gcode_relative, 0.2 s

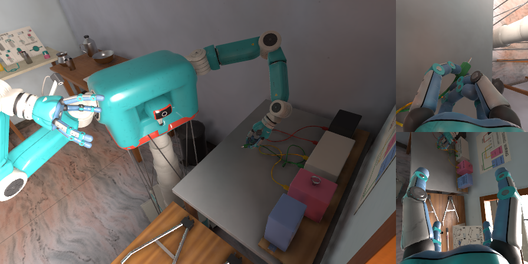R 339 -261 500, 38 76 -53, 92 -37 12, 126, tips 0 -73 123, 72 0 123, 0 72 123, -72 0 123. L 375 283 98, -26 -54 -80, -34 -73 60, 0, tips 0 -16 97, 11 0 120, 0 16 73, -11 0 121. Base. Camera 884 -272 834, -65 38 -65, 57 81 -10

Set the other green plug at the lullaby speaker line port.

T2 G91 G1 X13.0 Y-19.8 Z3.1 A-0.5 B-0.3 C10.8 S0.0
